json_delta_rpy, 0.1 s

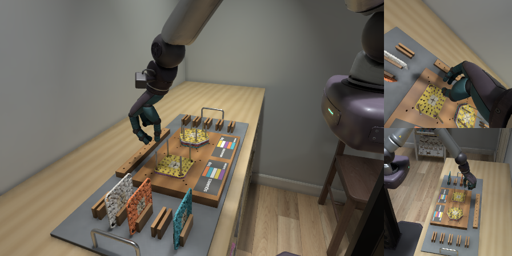R 565 106 130, -26 -4 -97, 97 0 -26, 14, tips 15 32 124, 24 62 126, 6 62 125, -10 40 66, -22 39 60. Base. Camera 277 588 421, 30 -85 -43, -94 -34 0

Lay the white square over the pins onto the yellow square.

{"arm": {"position": {"x": -1.5, "y": 23.3, "z": -0.2}, "rotation": {"roll": -0.1, "pitch": -3.9, "yaw": 0.2}}}
